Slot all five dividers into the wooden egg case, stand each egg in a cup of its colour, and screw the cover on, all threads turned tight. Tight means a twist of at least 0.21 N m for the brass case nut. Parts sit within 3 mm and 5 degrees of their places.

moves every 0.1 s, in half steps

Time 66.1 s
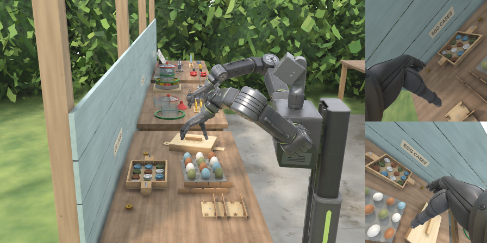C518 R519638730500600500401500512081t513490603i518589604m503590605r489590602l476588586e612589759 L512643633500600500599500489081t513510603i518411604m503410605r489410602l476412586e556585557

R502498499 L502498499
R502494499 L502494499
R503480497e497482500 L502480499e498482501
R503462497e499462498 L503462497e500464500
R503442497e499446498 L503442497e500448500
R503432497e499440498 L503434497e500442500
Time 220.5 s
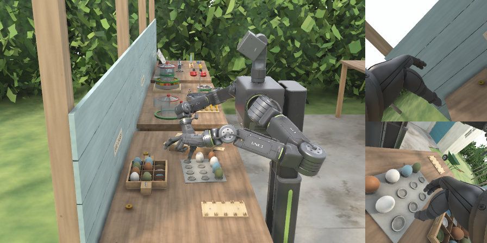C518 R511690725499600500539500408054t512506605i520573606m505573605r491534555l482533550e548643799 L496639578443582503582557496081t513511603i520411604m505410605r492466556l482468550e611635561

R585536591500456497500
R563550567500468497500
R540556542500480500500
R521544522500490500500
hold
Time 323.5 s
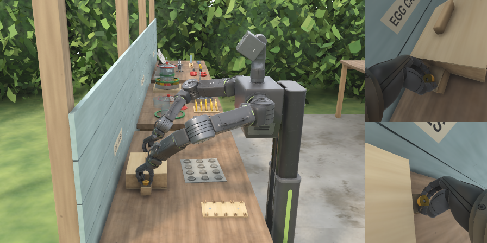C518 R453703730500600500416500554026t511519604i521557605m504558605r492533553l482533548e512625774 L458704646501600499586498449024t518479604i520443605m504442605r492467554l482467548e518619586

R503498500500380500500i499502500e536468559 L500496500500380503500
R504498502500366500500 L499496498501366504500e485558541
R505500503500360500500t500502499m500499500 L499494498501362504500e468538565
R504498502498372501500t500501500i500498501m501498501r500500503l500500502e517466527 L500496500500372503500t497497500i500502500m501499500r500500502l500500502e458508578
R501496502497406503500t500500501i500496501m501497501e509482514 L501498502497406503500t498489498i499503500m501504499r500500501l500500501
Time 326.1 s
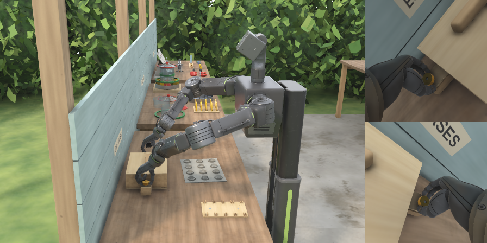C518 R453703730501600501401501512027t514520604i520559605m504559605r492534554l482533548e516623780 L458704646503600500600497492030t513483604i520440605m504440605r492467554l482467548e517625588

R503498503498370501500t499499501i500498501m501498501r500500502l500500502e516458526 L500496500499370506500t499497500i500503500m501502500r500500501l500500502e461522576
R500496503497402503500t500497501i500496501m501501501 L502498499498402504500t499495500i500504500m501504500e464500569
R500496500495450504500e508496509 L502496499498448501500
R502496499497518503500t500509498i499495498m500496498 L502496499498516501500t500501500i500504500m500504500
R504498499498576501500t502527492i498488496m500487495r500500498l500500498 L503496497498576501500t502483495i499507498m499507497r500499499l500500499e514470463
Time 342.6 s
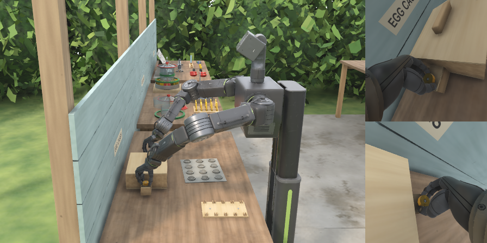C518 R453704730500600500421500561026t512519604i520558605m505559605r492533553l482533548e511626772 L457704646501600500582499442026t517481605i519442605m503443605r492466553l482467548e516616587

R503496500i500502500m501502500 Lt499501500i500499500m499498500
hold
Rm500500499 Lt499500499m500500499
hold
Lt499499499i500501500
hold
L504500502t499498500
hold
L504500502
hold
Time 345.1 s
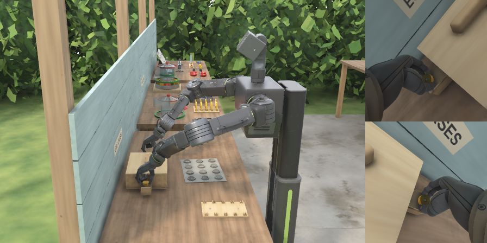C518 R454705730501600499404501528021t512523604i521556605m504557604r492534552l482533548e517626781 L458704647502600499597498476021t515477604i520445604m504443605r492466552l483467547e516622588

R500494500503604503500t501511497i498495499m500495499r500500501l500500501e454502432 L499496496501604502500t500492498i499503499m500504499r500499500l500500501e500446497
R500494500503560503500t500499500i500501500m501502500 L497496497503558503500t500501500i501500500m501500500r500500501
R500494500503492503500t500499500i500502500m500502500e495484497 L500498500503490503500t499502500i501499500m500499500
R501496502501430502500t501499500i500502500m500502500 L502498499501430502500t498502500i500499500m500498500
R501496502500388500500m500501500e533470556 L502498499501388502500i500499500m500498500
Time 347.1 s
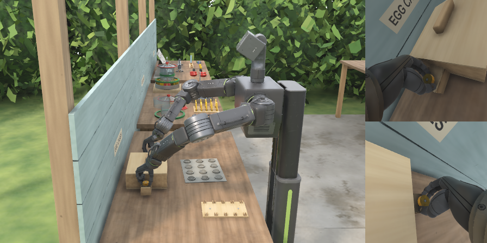C518 R453704730500600500415500553026t511520604i520558605m504558605r492534553l482533548e512626773 L458705647501600499587498450026t515480605i520443605m505441605r492467553l482467548e516617587

R501496502500392500500 L502498499501392502500m500498500
R503498500500370500500t500501500e536464559 L499494498500368503500
R504498502498362501500 L499494498499360506500e476552556
R504498502498362501500t501501500i500499500m501499500r499500502l500499502e519456529 L500496500498360504500t498497500i500499501m500502501r500500502l500500502e464532576
R503496503498392501500i500496500m501496500e510466515 L501496502498392504500t498495500m500504501e465512573
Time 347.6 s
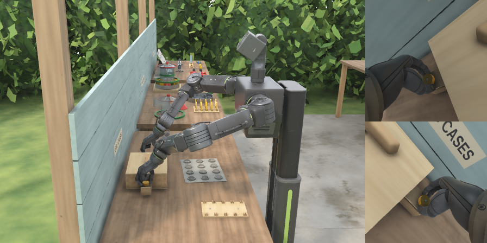C518 R454705730502600501404502471028t512519604i520559605m505560605r492533554l482533549e517619782 L458704646501600501594499533028t513481605i520440605m505440606r492467554l482467549e515628592

R498494501t501500500 Lt499499500i500499500m500505500
R500496497497504503500i500501500m500501500 L503498500498504501500t501492498i500504499m500503498e492486509
R503498497498564501500t501516496i499494498m500495498r500500499l501501499 L503500497500564500500t503476492i499512497m500511495r500499499l500500498e510472468
R503496497500610503500t503532488i498486495m499487494r500500498l501500498 L503498497500608500500t505462482i498519494m499518491r500500497
R500494500500632503500t506541479i497479493m499480491r500500497l501500498 L503498497500630500500t505459477i497519492m499520490l501500498e529458437
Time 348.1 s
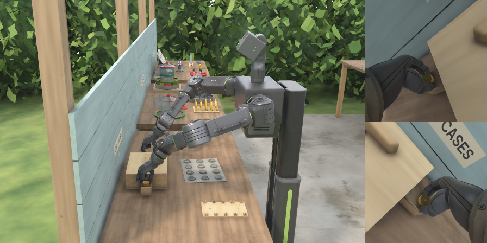C518 R454705730502600500401502488022t512523604i521557605m505558605r491533554l482533549e519622784 L458704647501600500599499515020t515477604i520445604m504443605r492466553l482467548e514625593

R497494500501642504500i497479492m499479490l501500498e466546443 L503498497500640500500i497519493m499521490r500500498l501500498
R497494500501638504500t505532485i497483494m499483492e453528424 L502498496500638500500t501467485i498514495m501517493r500500498e507444474
R500494500503608503500t502513496i499494498m499494498r500500501l500500501e456510430 L499496496503608503500t498488496i500506498m502506498r500499500l499500500e501454489
Rt500500499i500501500m500501500 Lt497503501i501500500m503499501r500500501e504482492
R501494502501498502500t500499500i500502500m501502500e492484494 L500496500503498503500t497503500i500499500m501499500
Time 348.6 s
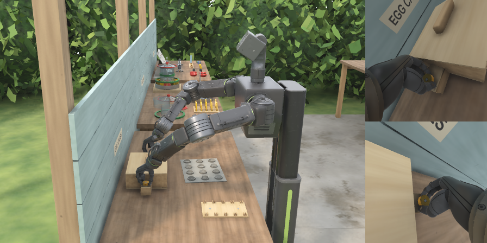C518 R454704730500600500418500557025t511521604i521557605m505558605r491533554l482533549e512627773 L458704647501600499584499446022t518479604i521444605m503443605r492466552l482467548e516617587

R501496502501436502500i500502500m500502500e515474531 L500496500501436502500t497502500i500498500m501497500l500500501
R501496502501392502500m500501500 L502496499500392500500i500498500
R503498500500370500500 L499496498500368503500t499501500m500498500
R504500502500362500500t500503499e529458548 L499496498498360504500i499499500e475546557
R504500502498362501500t500501500i499499501m500499501r500500502l500500501 L500496500498362504500t497498500i499498500m501501500r500500503l501500502e458520581
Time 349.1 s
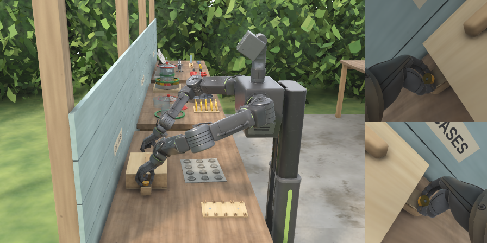C518 R454705730501600501401501489027t512520604i521559605m505560605r491533554l482533549e517622782 L458704646502600500599498516028t515480604i520441605m504439605r492466553l482467548e517628589

R501496502497392503500i499497500m500496500e503454510 L501496502498392504500t497496500m501504500e460496574
Rt500499500i499496500m500496500
R500496500498502501500t501505499i500498499m500498499 L502498499498502501500t500499500i500499501m501500500e490478510
R503496497501560502500t502523493i499490497m500492496r500501498l501500499 L502498499498562501500t503484495i499506499m500506497r499500499l500500499e508472472
R503496497501604502500t504538483i498483494m499485493r500500497l501500498 L503498497500606500500t505469487i498515496m500514494r500500497l500500498
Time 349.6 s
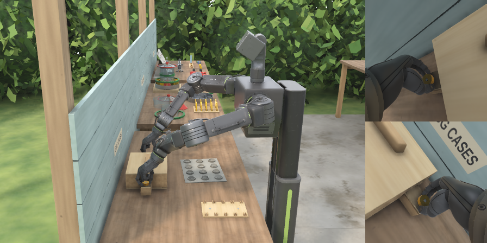C518 R454705730501600501404502471023t511522604i520557605m505557604r491534555l482533549e519619784 L458704647501600500595499532023t513478604i519443605m505442604r492466555l482467550e513626596

R502496499500628503500t507541478i497479492m499481491 L503498497500628500500t506458477i498521493m499520491e525462443
R499494498501640504500t508539479i497478492m499480491r500500498l501500498 L502498496500638500500t505460478l501500498
R499496498501640504500t507534483i497481493m500482492r500500498e455532426 L503498497500640500500t503465483i498516495m499517493r500500498e510450471
R499494498501612504500t502516496i499492498m501493498r500500499e454514429 L500496497501612502500t499485495i498505498m501507497r500500499l500500499e506462485
R500494497503574503500t499500500i500501500m501501500r500500501l500500501 L497496497504570505500t498502500i499499500m501500500r500500501l499500501
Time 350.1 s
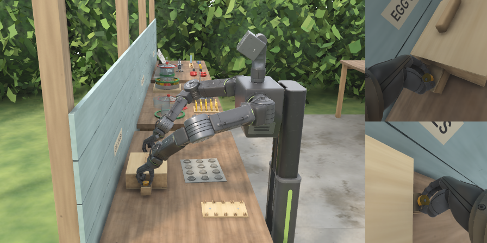C518 R454705730500600500415501552022t510521604i520557605m504557605r492533552l483533547e514627775 L458705647502600498587498451020t517476604i520444604m504442604r492466552l482467547e516618588

R502494499501540502500t500500499i501502500m500502500e479492468 L500498500503504503500t497503500i499498500m502499500
Rt501499499i500503500m500502500 L500498500501442502500t497502500i500498500m501498500l500500501
Ri500502500 L500498500501396502500
Ri500501500m500501500 L497496497500370503500i500499500
R501500502 L499494498501360504500e475550557
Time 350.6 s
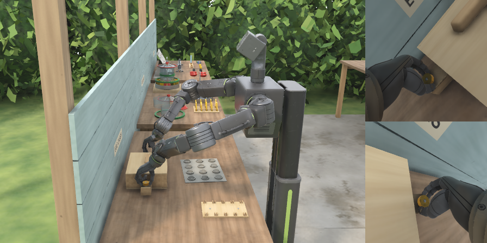C518 R454704730500600500422500562028t510519603i520560605m504560605r492533553l482533548e511626772 L458705646502600500600498494027t514480604i520441604m505440604r492466553l482467548e518626587

R501500502t500501500i500499500 L500494500500360503500t498501500i500499501m500500501r499500502l500500502e460522580
L501496502498388504500i500498501m500503501e458500578
Rt500502500m500499500 L501496502497430503500
L503498500497496503500m500505500e489480515
L503498500498560501500t500496499i500503499m500502499e508470472
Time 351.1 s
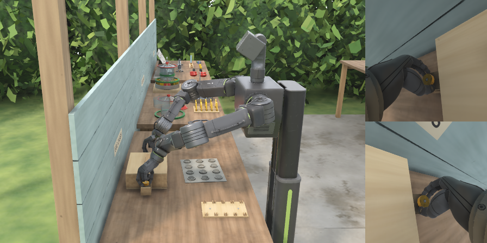C518 R453704730500600500422500562027t510519604i520559605m504559605r492533553l482533548e511626771 L457704646500600500590500545028t512481604i520439605m505442606r491466555l482467550e512627597

L503498497500606500500t502483496i499509498m500507497r500499498l501500498
Rt500503500 L504498499500630500500t502478494i499511497m500509496r500500497e527458439
L504498499500638500500t501477493i499510498m500511496
L504498499500640500500r500500498l500500498e511450473
L502496499501612502500t500491498i500503499m500504499r500499500l500499500e507464484
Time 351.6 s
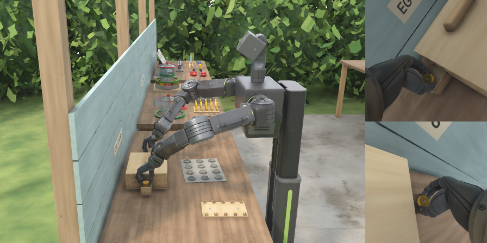C518 R454704730500600500422500562027t510520604i520559605m504559605r492533553l482533548e511626771 L458705646502600498592497462022t514477604i520443605m506442605r491466552l482467548e516619588

L499496498503574503500t500502500i500500499m500501500r500500501l500500501
Lt500502500i500499500m500499500
Lr500500501
Rt501503499 Lt499500500
hold
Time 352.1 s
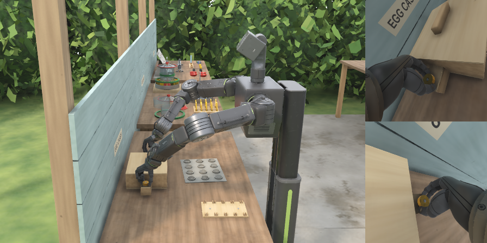C518 R454704730500600500422500562026t510520604i520559605m504559605r492533553l482533548e511626771 L458704646500600499581499441027t515481604i520442605m506441605r491466554l482467549e516616587

hold
Rt500503499
R501498502500498500500 L503498500500498500500
R501498502500466500500 L504500502500468500500t499498499
R500498500500424500500 L504500502500426500500
R503498500500388500500e535474562 L503500500500388500500t499498499e508572504
R504498502498368501500t500504500 L499496498500368503500
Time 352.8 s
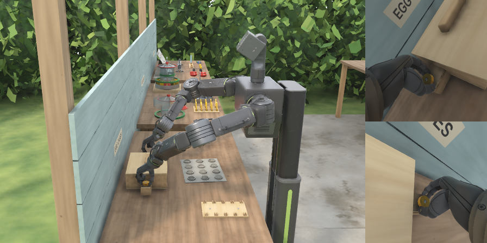C518 R453704730501600500407501536027t511520603i520559605m504559605r492533553l482533548e514624776 L458705646502600499594498467027t514480604i520442605m506440605r491466554l482467549e518623586

R504498502498360501500e532458551 L499496498501358504500m500502500e478554555
R504500502498360501500t502500501m501499500r500500502l500500502e518454532 L500496500498358504500t499501501i500499500m499500500r500500502l500500501e463532577
R501496502497388503500t502498501i500496500m501496500e507462515 L500496500498388504500t500489498i499505499m499506498r500500501e461508576
R498494501498430504500m501500500 L502496499497430503500t502473491i499513497m499513495r500500498l500500499
R502496499498496504500t501500500i500501500 L502496499498496501500t505460480i498521493m499520491l501500498e490478510
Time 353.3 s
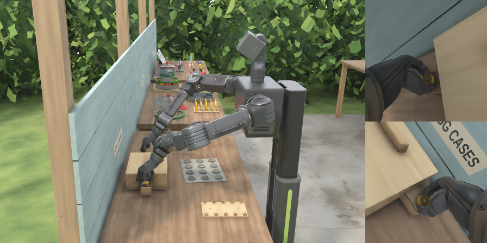C518 R454705730501600500410501457027t513518604i520557605m505558605r492533555l482533550e518617783 L457704647501600501589499546023t512479604i520444605m505442605r491466555l482467550e513629597

R503496497500560503500t501515497i499495499m500494498r500501499l500500499 L502496496498558501500t506461480e508474472
R503496497500606500500t502530490i498488496m499487495r500500498l500500498 L502496496500606500500t506460478i497520492m500521490r500500498l501499498
R500496500500630503500t504534485i498483494m499483493r500500497l501500498 L503496495500630500500t504462480i496517493m502520491r500500498e526456440
R497496500501640504500t505535483i497481493m499480491l501500498e465544446 L503498495500640500500t501465483i497516494m503517492r500500498l500500498
R497496500501640504500t504532485i497483494m500483492e453528427 L505498496500640500500t499472488i498513496m503515494l500500499
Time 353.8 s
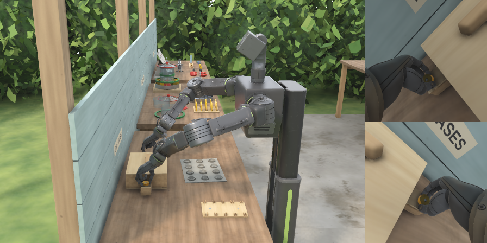C518 R454705730501600500401501515021t513523604i520557605m505557605r492534553l483533548e517626781 L458704647501600499599498489019t518476604i520446605m503445604r492466551l482466546e516622589

R499494498503612503500t501514496i499493499m500493498e454512429 L502498496501612502500t498487496i499506498m500506498e499446496
R500494500503572503500t500500499i501501500m500501500r500500501l499500501 L500496497503572503500t500501500i499500500m498501500r500500501l500500501
R500494500501510502500t500500499i500502500m500502500e490486488 L502498499503504503500i500499500m498500500
R501496502501452502500t501499500i500503500m500503500 L502498499501442502500t499501500i500499500m499499500
R503496500500408500500 L500498497500394500500t499501500i500498500m499498500
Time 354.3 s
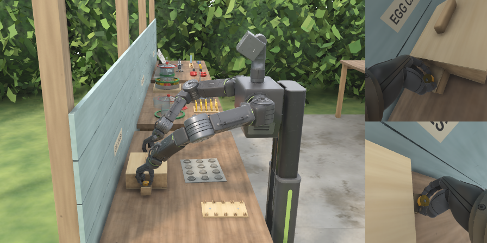C518 R453704730500600500414500551027t512519604i520558605m505559605r492533553l481533548e513626774 L458705647502600500589498454023t518479604i521444605m500443605r492466551l482466547e517618587

R503498500500390500500t501500500i500500501m500499500r500500502l501500502e533468556 L497496497500370503500t499502499i500498499m499497499
R504498502500406500500t500501500i500496500m500496500 L497496497498360504500i500498499
R501498502500438503500i500495500 L500496500498360504500t495500500i499498500m502499500r500500504l500501503e464534576
R501498502498496501500m500496500 L503496500498388504500t495502501i499497501m506502501e463508575
R502498499500550500500t501514497i499494498m500495498l500500499 L503496500498430504500
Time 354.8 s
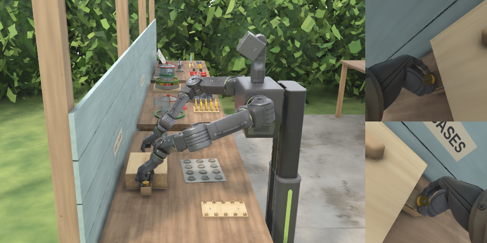C518 R453704730500600500400500502026t513518604i521556606m505557605r492533555l482533550e517622782 L457704646501600501592499538029t514482604i520440605m502441605r492466554l482467549e514628595

R503498497500592500500t503530489i498487495m500489495r500500498l500500498 L503498500498496501500m503503501e490480513
R503498497500610500500t504535486i497485495m500487494e459524435 L502498499500560500500t500496500i500501500m501501500e508472472
R503498497501594502500t502514497i499494499m500495499r500500499l501500500e463510440 L502500499500606500500t502478494i499510498m500509496r500500498l501500499
R503496497501564502500t501497501i500501501m500501501r500500501l500500502 L504500499500630500500t504464485i498518495m499517492l501500498
R502498499501534502500t501496500i500502500m500502500 L504498499500640500500t504460479i498520493m499519490r500500497e523452450
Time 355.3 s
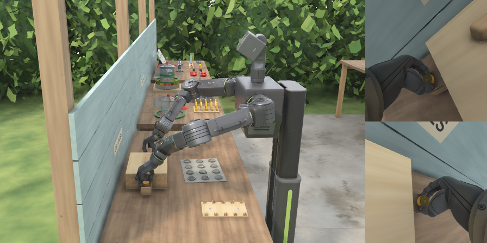C518 R454704730500600500418500557023t512520604i521556606m505557605r492533554l482533549e511625773 L458705647501600500600499508022t515478604i520444604m505444604r492466554l482467549e515623591

R502498499t501496500i500502500m500502500r500500501l500500501 L504498499500640500500t502466484i498514495m500516493
Rt501497500 L502496496501612502500t499486496i499505499m501507498r500499500e501452492
Rt500499500i500501500 L499494496503570503500t498503500i499499500m501500500r500500502l500500501
Rt500501500 L500496500503504503500t498503500i500498500m500499500
L500498500501440502500t498503500r500500501
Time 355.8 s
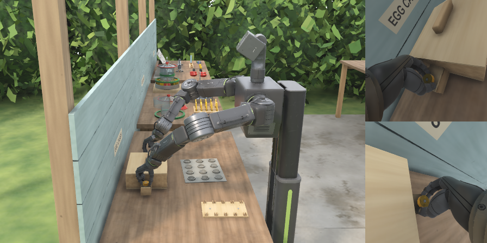C518 R453704730500600500422500562029t513517604i521558606m505559605r492533555l482533550e511625771 L458704646501600499584499446025t516480604i520443605m505442605r492466554l482467549e516617587

Ri500503500m500502500 L502498499501394502500
L499496496500370503500
Ri499502500 L497494497499360506500t500499500e475550557
Rr500500501 L500496500498360504500t498500501i500497501m500499501r500500501l500500501e463530577
L501496502498388504500t498496501e461508576
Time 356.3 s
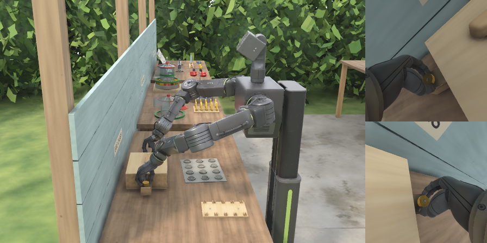C518 R453704730500600500422500562030t513518604i520561606m505561605r492533555l482533550e511625771 L457705646502600500597498522028t514481604i520441605m505441605r492466554l482467549e515628592

L503496500498428504500t499488498i499504500m500505499
L503498500498496501500t502472489i498514496m500514494r500500498l500500498e490484513
L502498499498558501500t506460478i498521492m499520490l501500498e508474472
Re496496495 L500498497500604500500r500500497
L500496497500628500500t506460478i498520493m500520491l501499498
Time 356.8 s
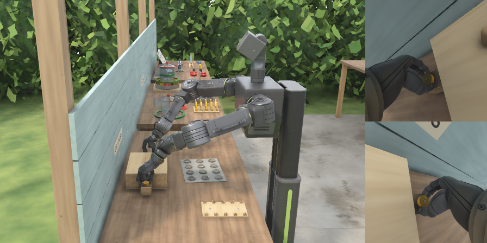C518 R454704730500600500421500562030t513518604i520561606m505561605r492533556l482533550e510625771 L458705646501600500597499525020t514477604i520444604m502444604r492466553l483467548e514626593

L500496497500640500500m502519492r500500498e522450451
L502498499500642500500t502466484i497516495m502516494e510442474
L500496500501612502500t500485495i498507498m500507497l500501500e502448490
L498496501504572505500t500501500i499500500m498501499r500500501l500501501
L498496501504536505500t500501500i500499500m499500500
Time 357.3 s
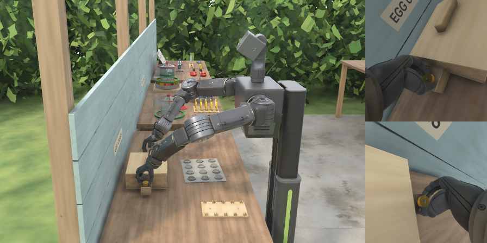C518 R453704730500600500422500562030t513518604i520561606m505561605r492533556l482533550e510624771 L458705646501600499585498447022t515479604i521444605m503444604r492466551l482467547e516617587

L500496500t500501500i500498500m499498500
Li500498500m499498500
hold
L503498500500502500500t499499499i500500499m500500499
L503498500
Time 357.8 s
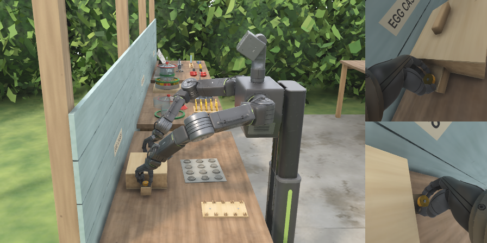C518 R453704730500600500422500562030t513518604i520561606m505561605r492533556l482533550e510624771 L457704646500600500581500442027t515481604i521442605m502442604r492466552l482467547e516616587

Li500501500m500501500
hold
L503498500500498500500
L504502502499466498500t499498500
L504502502499424498500
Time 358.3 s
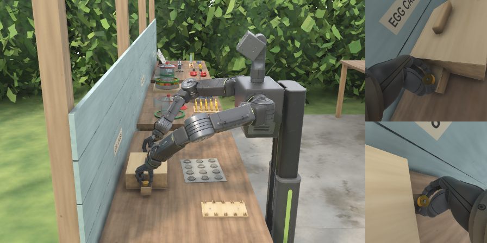C518 R453704730500600500421500562030t513518604i520561606m505561605r492533556l482533550e510624771 L458705646501600500585499448026t514481604i521443605m502443604r492466552l482467547e517616587

L503500500498388501500e508572501
L499496498500368503500
L497494497499360506500
L499496498500358503500t499501501i499498501m502499501r500500503l500500503e463532577
L503496500498388504500t500487497i498505499m503503499r500500502l500500502e461508576
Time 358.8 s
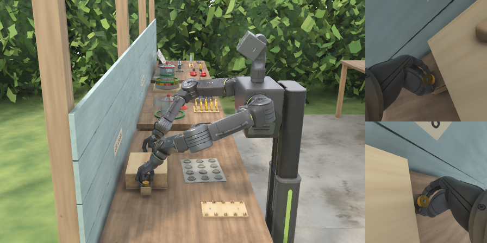C518 R453704730500600500421500562030t513518604i520561606m505561605r492533556l482533550e510624771 L458705646502600501595498531027t513481604i521441605m503442605r492466554l482467549e516628591

L503496500497428503500t503470489i497513496m502511496r500499500l500499500
L503496500497496503500t505458478i497521492m501519491r500500497l501500498e489480515
L502496499498558501500t506461480l501500498e508472472
L500496497500606500500t506461479i497521492m500520491r500500498l500500498
L502496499500630500500i497520493r500500498l500500498e527458439
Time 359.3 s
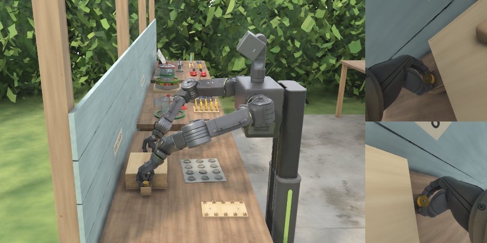C518 R453704730500600500421500562031t513517604i520561606m505561605r492533556l482533550e510624771 L458705646501600500599499517021t512478604i519445604m505444604r492466551l482467547e514625593

L502496499500640500500t506462480i498518493m499518492r499500498
L504498499500640500500t504468486i499515495m499514494
L502496499503612503500t501486496i499506498m500506498r500499500e501452492
L500496500504570505500t500501500i499500500m502500500r501500501l500500501e500472497
L501496502503508503500t500502500i499499500m502499500
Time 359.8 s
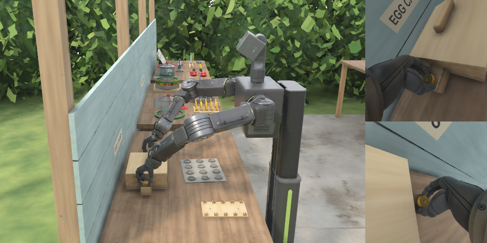C518 R453704730500600500422500562031t513517604i520561606m505561605r492533556l482533550e510624771 L458705646501600499584499446024t513480604i520443605m504443604r492466551l482467546e516616587

L501498502501450502500t500502500i499499500m501498500r500500501
L502498499500408500500t499501500i499498500m500498500
L500496497500386503500t500502500i499497500m500498500
L499496498500376503500e485548538
L499496498500376503500t500498500i501499500m500500501r499500504l500500504e472536560
